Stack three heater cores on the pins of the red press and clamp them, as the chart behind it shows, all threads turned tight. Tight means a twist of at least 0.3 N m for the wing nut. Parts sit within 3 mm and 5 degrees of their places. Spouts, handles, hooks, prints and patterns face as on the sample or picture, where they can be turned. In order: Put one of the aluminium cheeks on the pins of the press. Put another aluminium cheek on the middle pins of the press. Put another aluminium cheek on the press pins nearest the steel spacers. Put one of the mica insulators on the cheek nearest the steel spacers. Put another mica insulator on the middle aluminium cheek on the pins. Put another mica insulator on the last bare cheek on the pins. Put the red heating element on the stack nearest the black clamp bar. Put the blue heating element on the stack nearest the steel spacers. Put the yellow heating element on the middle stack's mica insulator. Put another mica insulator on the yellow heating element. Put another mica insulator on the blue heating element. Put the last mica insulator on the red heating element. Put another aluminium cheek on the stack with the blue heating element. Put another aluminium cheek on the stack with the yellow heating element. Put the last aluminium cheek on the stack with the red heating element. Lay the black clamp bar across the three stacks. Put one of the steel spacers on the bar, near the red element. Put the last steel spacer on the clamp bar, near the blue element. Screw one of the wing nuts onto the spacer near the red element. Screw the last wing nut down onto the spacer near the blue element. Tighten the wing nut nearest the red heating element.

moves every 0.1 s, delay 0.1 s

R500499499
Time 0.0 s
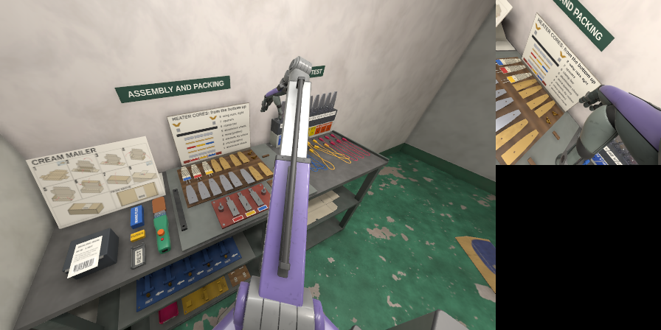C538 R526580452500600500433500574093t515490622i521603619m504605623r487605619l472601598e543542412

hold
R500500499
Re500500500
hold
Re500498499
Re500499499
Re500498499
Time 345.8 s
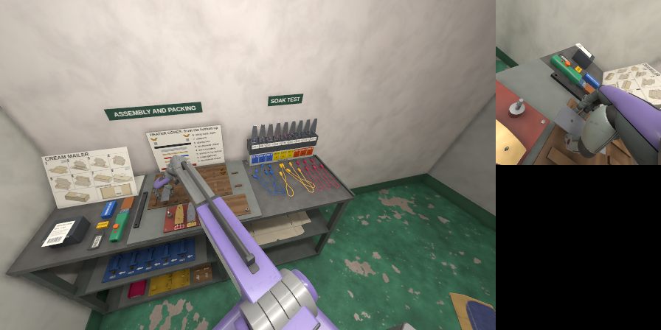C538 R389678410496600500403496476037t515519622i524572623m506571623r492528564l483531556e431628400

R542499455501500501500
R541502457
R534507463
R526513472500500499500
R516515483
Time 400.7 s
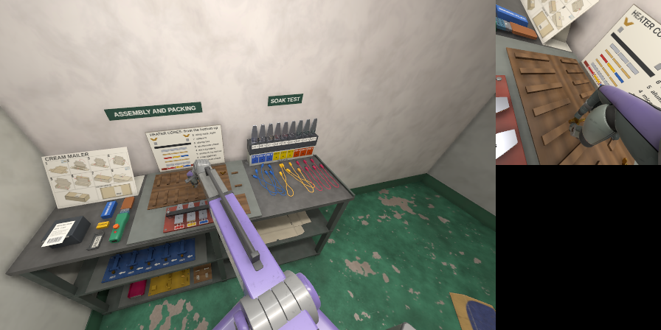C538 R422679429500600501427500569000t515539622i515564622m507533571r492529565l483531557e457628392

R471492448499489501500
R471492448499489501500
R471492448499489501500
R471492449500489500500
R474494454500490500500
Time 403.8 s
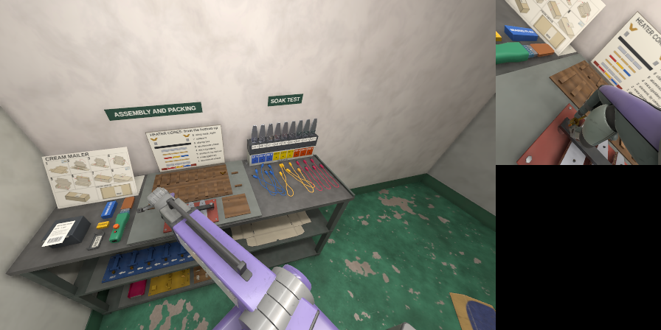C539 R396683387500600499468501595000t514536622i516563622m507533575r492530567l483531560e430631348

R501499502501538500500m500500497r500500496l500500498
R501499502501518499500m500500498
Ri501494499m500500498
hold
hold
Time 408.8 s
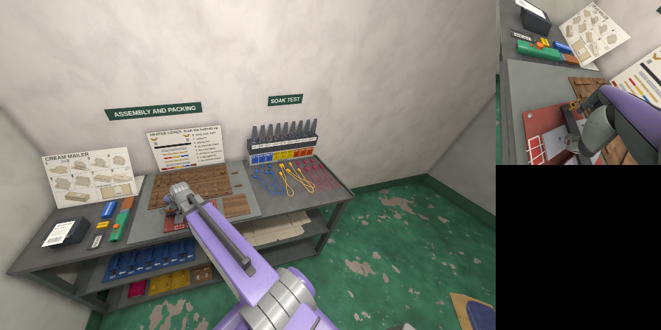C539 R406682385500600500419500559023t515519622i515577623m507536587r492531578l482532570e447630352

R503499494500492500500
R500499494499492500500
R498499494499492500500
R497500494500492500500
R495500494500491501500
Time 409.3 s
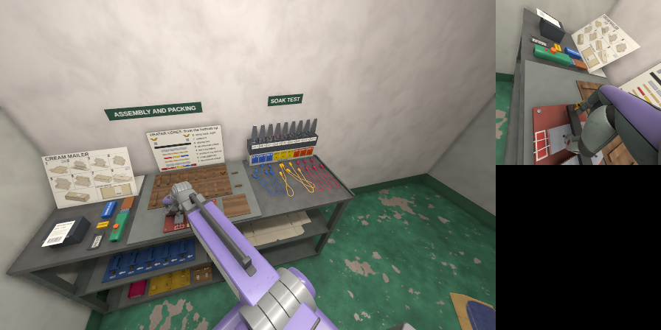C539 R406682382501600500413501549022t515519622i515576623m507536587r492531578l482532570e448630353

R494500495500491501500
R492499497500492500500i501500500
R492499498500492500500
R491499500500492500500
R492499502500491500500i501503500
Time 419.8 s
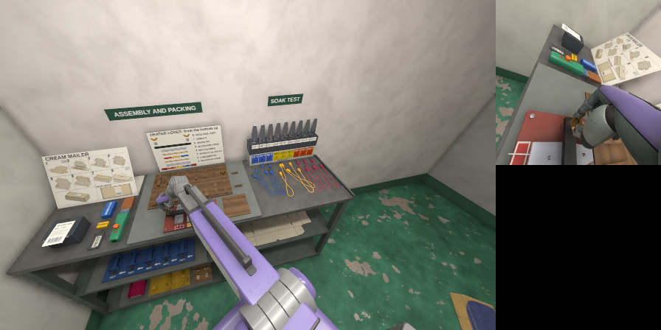C539 R396685387501600499405502532000t510539621i517561622m507533574r492528565l483531557e440633366

R499498501502552501500
R500498502502533501500
hold
Rt517540474r499501498l501500500
hold
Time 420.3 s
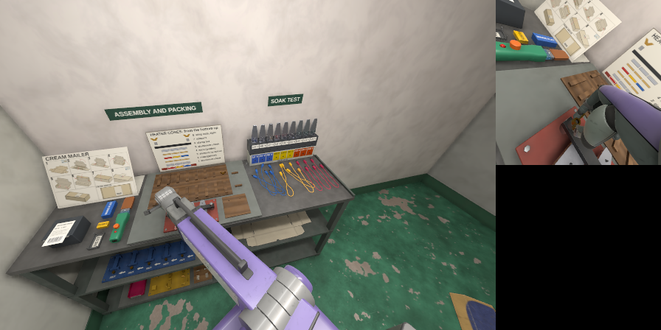C539 R396685387500600500439500579000t509539621i518561622m507532571r492528564l483531557e435633350

R501498503500501500500
R501498502500517500500
R501499502500539499500t517540472r500500499
R501499502500556499500
R502498502500561500500
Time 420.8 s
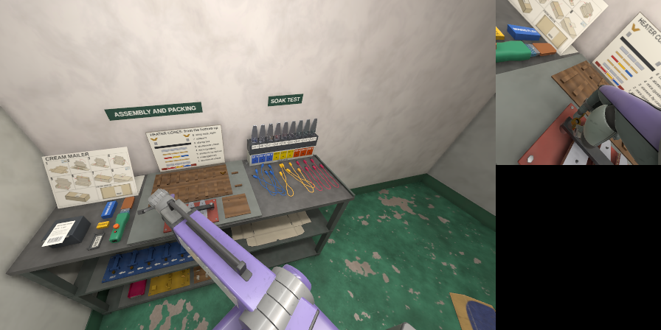C539 R396685387500600499475501597000t508539620i518561622m507532570r492529564l483531556e426633346

R502498502501547500500t519541472i505467484
R503498502501525499500
Rt522541471
hold
hold
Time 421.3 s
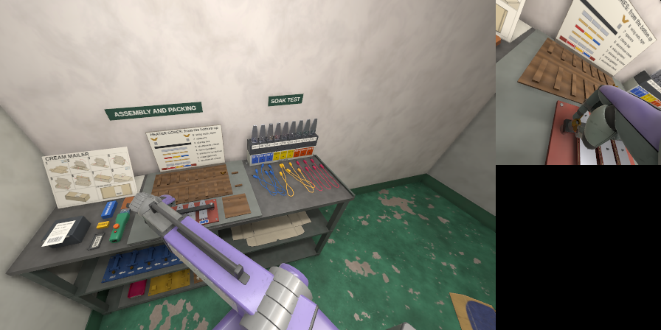C538 R398684390499600500515500599000t505540620i518559621m507532570r492529564l483531556e419631348

R504498501500487499500t518530485i502477491
R504498501500475499500t505507498i500495499r500500499l500500501
R504498501500478499500t499500500i501500500r500500501l499500500
R503497501t497501499i501500500r499500500l501500500
R503492501t497501499i500500499r500500499l501500500
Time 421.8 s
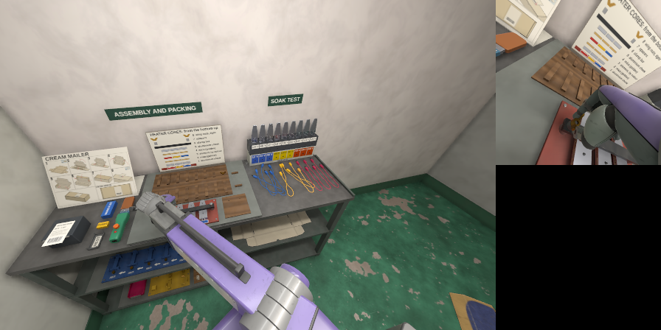C539 R396685387500600500491500600000t507537621i519561622m507532570r492529564l482531556e422633344

R503485501i499501500r500500499
R504482504t500497499i499503500
R508484508t500498499
R515490518t500498500
R521495528t502498501i499503501m500500504r500500503l500500502
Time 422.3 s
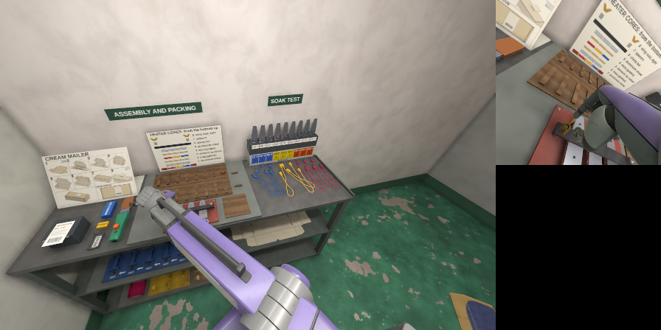C539 R398679389500600500491500600000t505536620i518564622m507532570r492529564l483531556e423628346

R527500539t506495502i498506501m500502509l500499506
R532503546500499500500t508492502i498506501m500502511r499501509l500500506
R534504549m500503509r499501506l500501509
R535504549t504496500i499502500m500501503l500501507
R535503550i499500500m500502505r500501503l500501505
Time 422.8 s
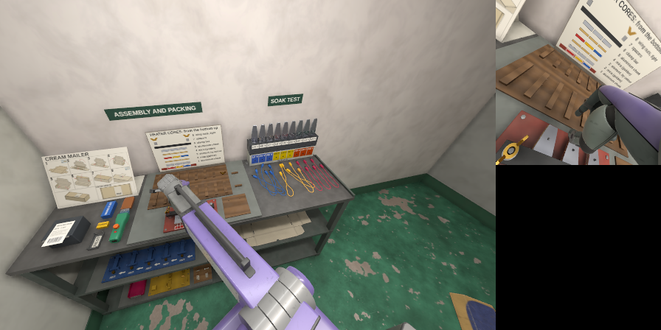C538 R413677411500600500491500600010t513528622i516571623m507535582r492530573l482531564e435625363

R535504549t502500500i499499500r500501503l500501504
R535504549i499498500r500501503
R535504549500499500500i500498500r500501502
R535503550i500498500l500501502
R534503549r500500501
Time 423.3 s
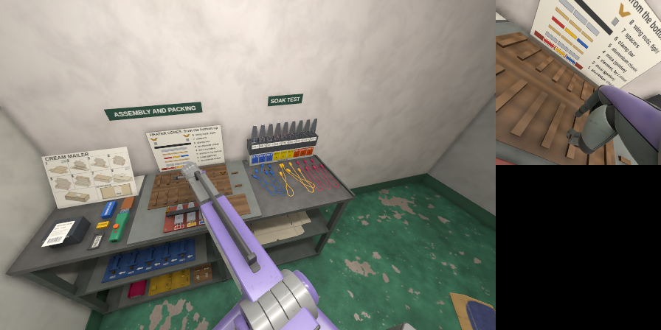C538 R430679435500600499490501599010t515527622i515569623m507536586r492531577l482532569e448627384

R534503549
R534504549501500500500l500500501
R535504549
R534504548
R533503546
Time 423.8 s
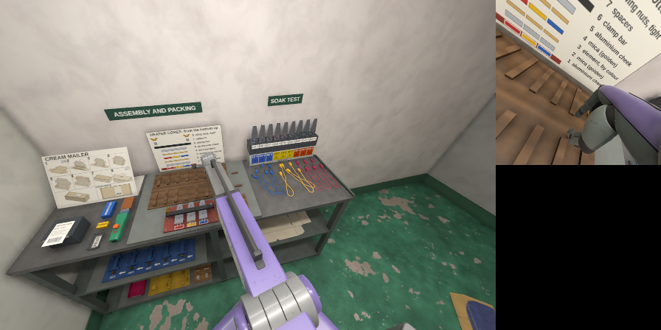C538 R448681461500600499490501599010t515527622i515568623m507536586r492531579l482532570e464629411

R531504543
R525505534
R518507524501499500500
R509508512
R504508504
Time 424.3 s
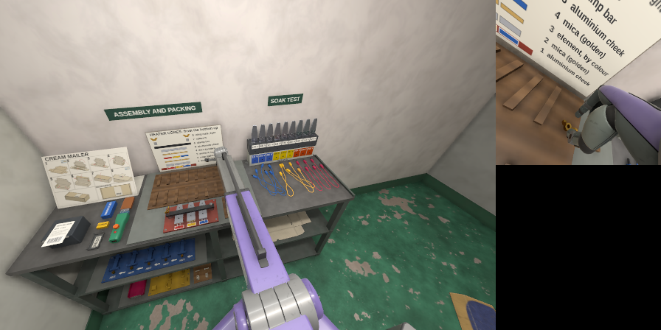C538 R459685476500600500489500599010t515527622i515568623m507536586r492531579l482532570e473632425

R501506500
hold
R500501499
hold
hold
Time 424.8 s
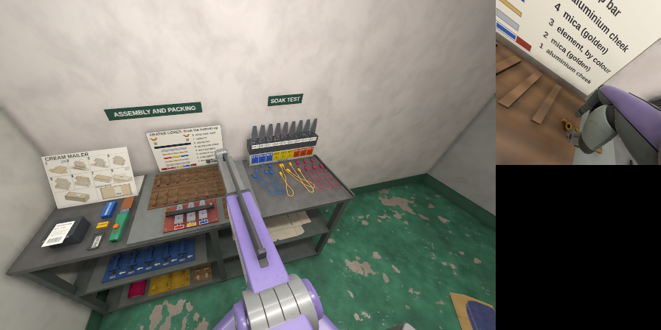C538 R459687476500600500489500599010t515527622i515568623m507536586r492531579l482532570e473634425

hold
R501505500
R501510500
R501512499
R501510499t500502500i500497500
R500508499t500505500i501494499
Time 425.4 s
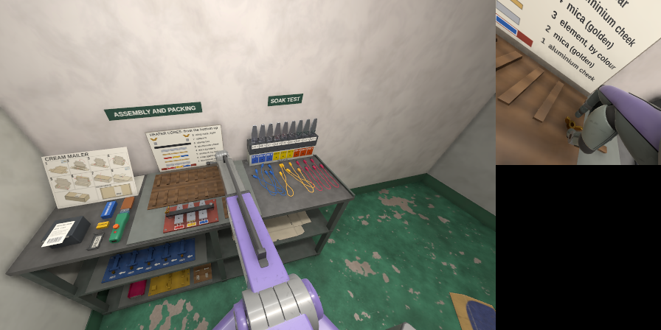C538 R459691476500600500489500599009t515528622i515567623m507536586r492531579l482532570e473638425

R500507500i501494499
R500504499t500505500i500497500
Rt500504500i500501500
R501500499t500504500
Rt500504500i500498500
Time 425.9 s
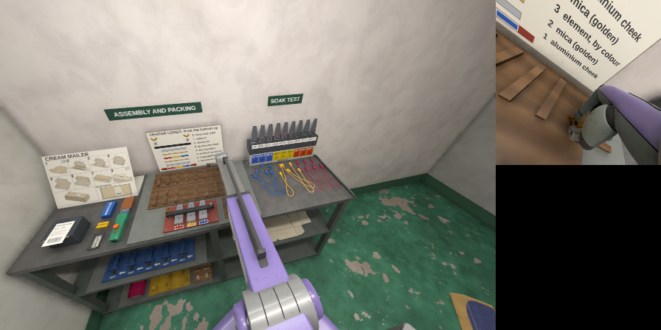C538 R459693476500600500489500599001t515534622i516564622m507536586r492531579l482532570e473640425

Rt500505500i501495499
Rt500501500i500499500
Rt500506497i500496499m500500499r500500498l501500499
Rt501510496i501491498m500498496r500499496l501499496
Rt501511496i502489498l502499496
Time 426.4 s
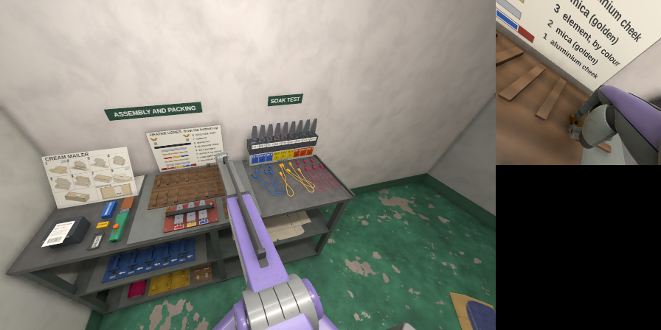C538 R459693476500600500489500599000t515536622i516562622m507536586r492531578l482532570e473640425

Rt500508497i501491498m500498496r500499496l502499496
Rt501506498i501493499m500498496r500499496l502500496
Rt500503499i500498500m500499496r500499496l501499496
Rt500504499i500497500m500499496r500499496l500500497
R501496499t501506498i501495499m500500497r500499496
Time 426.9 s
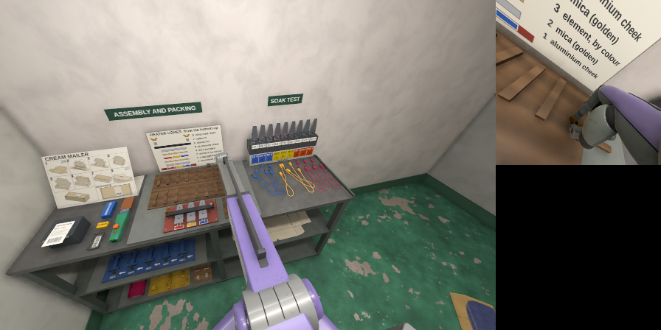C538 R459693476500600500489500599000t515536622i516562622m507533579r492530572l484531562e473640425

R501490499t501507498i501493499m500500497r500499496l500500498
R500482500t501506498i501495499m500500497r500500496
R500476500t500504499i500497500
R500469499m500500501r500501499l500500502
R501462499
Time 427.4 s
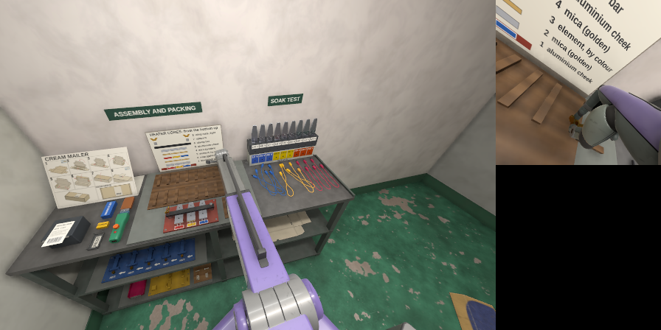C538 R459687476500600500489500599000t515536622i516561622m507533575r492529568l483531560e473635425

R501461499r500500501l500501503
R501466499
R500477499
hold
R500496500
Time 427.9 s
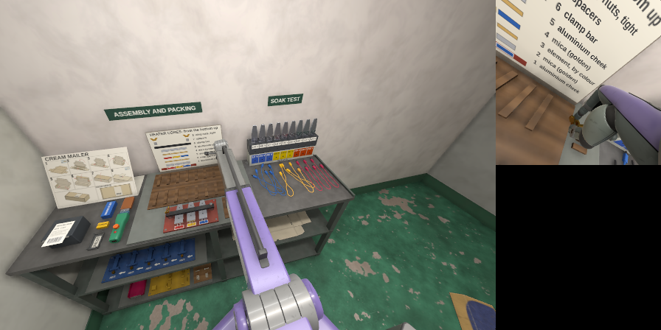C538 R459672476500600500489500599000t515536622i516561622m507533576r492529570l483531562e473621425

hold
hold
B500501500
Rt501505498m500501501l501500501 B496508500
B490521500
B484535500
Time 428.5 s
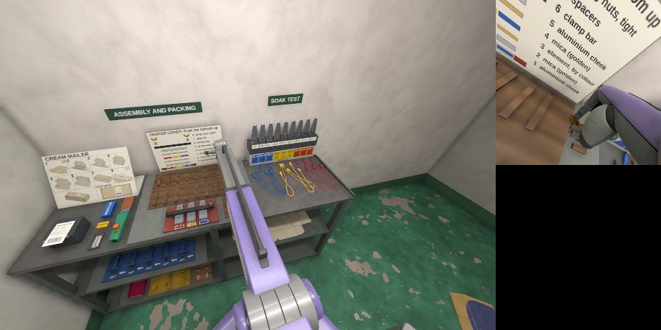C538 R458672475500600500489500599000t515536622i516561622m507533577r492529570l483531562e471621421

B480546500
B479549500
B479546500
B482539500
B488526500
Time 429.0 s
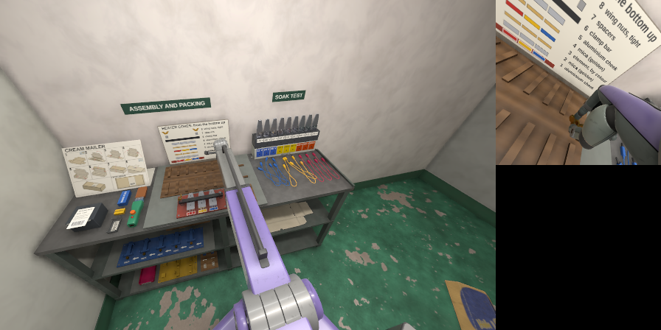C538 R456679475500600500488500599000t515536622i516562622m507534577r492529570l483531562e470628424

B495511500
hold
hold
hold
hold
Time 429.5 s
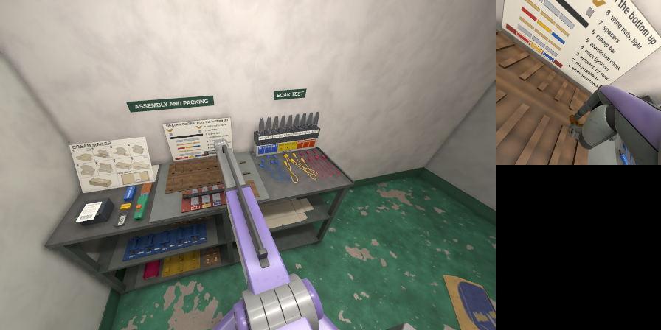C539 R458677475500600500488500599000t515536622i516562622m507534577r492529570l483531562e472626423

hold
hold
R502499491500498500500
R503499481500496500500
R505500468500493500500
